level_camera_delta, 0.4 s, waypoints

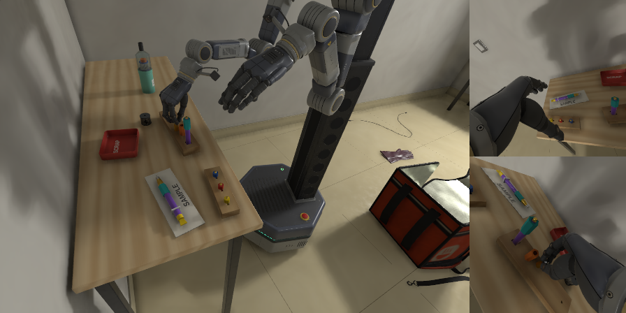R -170 473 713, -6 100 0, -62 -4 -78, 1, tips 16 38 124, 24 53 125, 6 56 124, -10 43 56, -22 42 51. L 34 280 525, -35 94 0, 66 24 71, 96, tips 15 12 123, 21 -106 124, 4 -106 125, -13 -107 122, -28 -104 102. Base. Camera 1323, 5 66 75, 100 -7 0

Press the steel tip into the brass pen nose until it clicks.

R502508500501530499499t500516493i499497498m499489495r500499500l501499501 L500500500
